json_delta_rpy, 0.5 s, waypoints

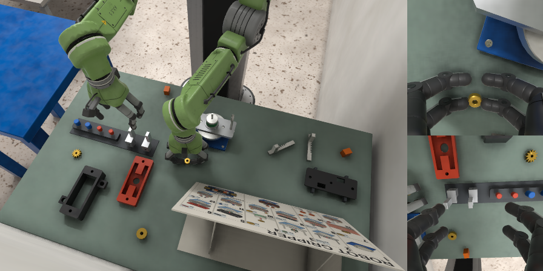R 553 -115 951, 0 0 -100, -2 -100 0, 82, tips 19 -49 147, 18 49 147, -18 49 146, -18 -49 146. L 555 74 796, 0 0 -100, -27 96 0, 11, tips 18 15 129, 18 -12 128, -18 -15 129, -18 15 129. Base. Camera 887 234 1603, -46 -15 -88, -30 95 -1

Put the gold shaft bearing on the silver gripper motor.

{"right": {"position": {"x": -0.1, "y": -0.1, "z": -0.1}, "thumb": {"thumb_x": 0.0, "thumb_y": -0.7, "thumb_z": 0.0}, "index": {"index_x": 0.0, "index_y": -0.2, "index_z": 0.0}, "middle": {"middle_x": 0.0, "middle_y": -0.1, "middle_z": 0.2}, "ring": {"ring_x": 0.0, "ring_y": 0.2, "ring_z": 0.2}}, "left": {"position": {"x": -0.7, "y": 0.0, "z": 11.2}, "rotation": {"roll": 0.0, "pitch": 0.0, "yaw": 0.5}, "grip": 0.05, "thumb": {"thumb_x": 0.0, "thumb_y": -1.1, "thumb_z": 0.3}, "index": {"index_x": 0.0, "index_y": 2.3, "index_z": -1.0}, "middle": {"middle_x": 0.0, "middle_y": 5.2, "middle_z": -1.9}, "ring": {"ring_x": 0.0, "ring_y": -5.1, "ring_z": -1.8}}, "base": {"forward": -0.2, "left": 0.1, "turn_left": 0.0}}
